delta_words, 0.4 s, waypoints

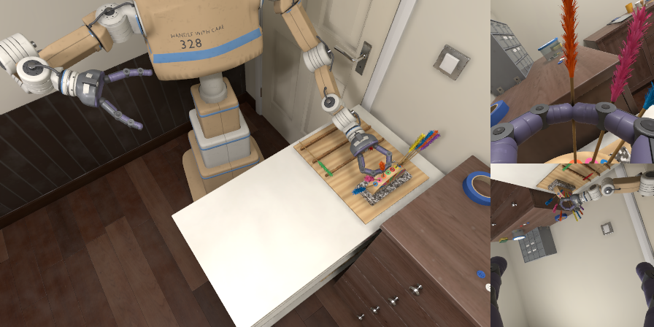R -286 572 575, 93 37 3, 10 -33 94, 126, tips 0 -74 146, 0 74 147. L 417 895 533, 41 8 -91, -82 46 -33, 0, tips 0 7 130, 0 -6 131. Base. Camera 1062, -3 84 54, 100 4 0

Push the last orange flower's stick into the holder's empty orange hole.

R right 0 tipaway 0i500500500 L right 9 down 19 away 5t500485488i500522483 B500500500
